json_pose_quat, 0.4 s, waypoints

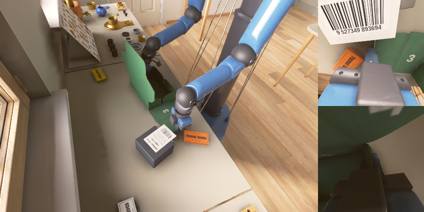R 520 -130 25, 49 -1 -87, -1 -100 0, 14. L 492 263 12, 0 1 -100, -11 -99 -1, 0. Base. Camera 829 586 710, -36 -53 -76, -86 51 5
{"right": {"position": [0.520, -0.130, 0.025], "rotation": [0.003, 0.967, -0.005, 0.255], "gripper": 0.014}, "left": {"position": [0.492, 0.263, 0.012], "rotation": [0.004, -0.998, 0.055, 0.000], "gripper": 0.000}, "base": [0.000, 0.000, 0.000]}

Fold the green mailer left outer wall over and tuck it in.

{"right": {"position": [0.521, -0.131, 0.017], "rotation": [0.002, 0.966, -0.005, 0.257], "gripper": 0.012}, "left": {"position": [0.492, 0.258, 0.011], "rotation": [0.003, -0.997, 0.054, -0.059]}, "base": [0.000, 0.000, -0.001]}
